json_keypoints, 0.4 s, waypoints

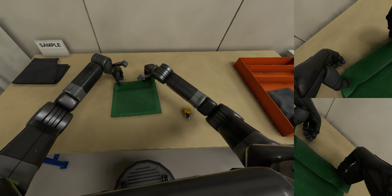R 622 -90 52, 26 10 -96, 95 18 27, 0, tips 16 34 123, 21 47 125, 5 47 126, -13 47 122, -27 49 109. L 639 80 28, -14 -10 -99, -98 17 12, 48, tips 15 -15 124, 21 -78 126, 4 -79 126, -13 -79 122, -27 -81 109. Base. Head -8 52. Camera 83 -11 586, 58 -9 -81, -14 -99 0
{"right": {"points": [591.1, -101.5, 167.8, 612.6, -91.4, 49.8, 631.5, -87.8, 55.2], "thumb": [16.0, 33.6, 123.4], "index": [20.8, 47.4, 124.7], "middle": [4.8, 47.2, 125.5], "ring": [-12.8, 47.3, 122.0], "little": [-27.3, 49.0, 109.4]}, "left": {"points": [655.5, 91.5, 146.7, 605.2, 85.7, 32.6, 671.8, 73.8, 24.3], "thumb": [15.0, -15.2, 124.5], "index": [21.1, -78.0, 125.6], "middle": [4.2, -78.7, 125.5], "ring": [-12.6, -79.1, 121.9], "little": [-27.2, -81.3, 109.2]}, "base": [0.0, 0.0, 0.000], "head": [-0.140, 0.909]}

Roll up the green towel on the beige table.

{"right": {"points": [590.9, -101.3, 167.9, 612.4, -91.2, 49.8, 631.4, -87.7, 55.3], "thumb": [19.8, 66.0, 108.4], "index": [18.6, 27.9, 114.5], "middle": [5.3, 37.7, 119.4], "ring": [-12.7, 47.2, 122.0], "little": [-27.2, 48.9, 109.4]}, "left": {"points": [655.1, 89.7, 138.7, 604.8, 83.9, 24.7, 671.4, 72.0, 16.3], "thumb": [15.2, -15.2, 124.5], "index": [21.1, -77.9, 125.6], "middle": [4.3, -78.6, 125.5], "ring": [-12.6, -79.3, 122.0]}, "base": [0.0, 0.1, 0.000]}
